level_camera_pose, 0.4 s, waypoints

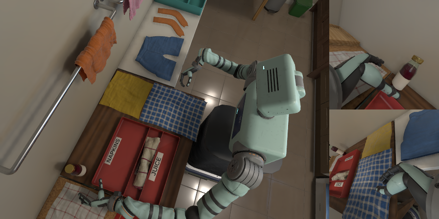R 200 938 540, -11 29 -95, -78 58 26, 15, tips 13 26 104, 18 53 105, 3 53 105. L -257 917 -20, -57 31 76, 80 0 60, 81, tips 12 10 103, 18 -89 104, 3 -89 105. Base. Camera 1024, 8 92 37, 100 -8 0
R550735385489529405422558526015t500500500i500500500m500500500 L436729245443531576580500560081t500500500i500500500m500500500 B500500500

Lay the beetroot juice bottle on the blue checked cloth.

R550734385490528405422558526015 L421736258437531571575500567081
